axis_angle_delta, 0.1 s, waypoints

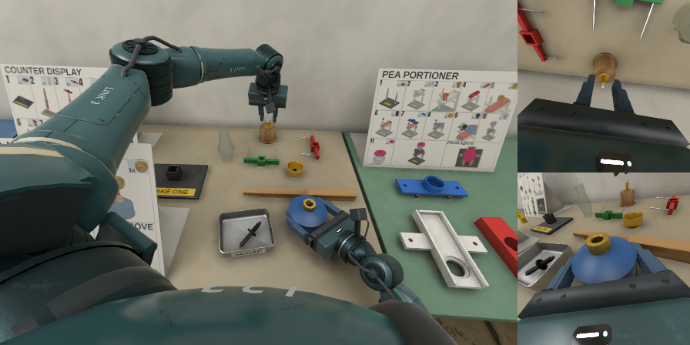R 437 113 34, 40 88 -24, 91 -41 0, 96. L 656 359 121, 29 13 -95, -38 93 1, 32. Base. Head 32 46. Camera 97 43 512, 59 37 -72, 53 -84 0

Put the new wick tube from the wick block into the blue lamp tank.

right position: -0.1 -0.1 0.0; rotation: -0.09 0.17 -0.98 0.4; gripper: 8.4
left position: 3.9 1.8 -0.2; rotation: 0.36 -0.85 0.39 8.4
base: 0.0 0.0 0.0
head: -0.2 -0.1
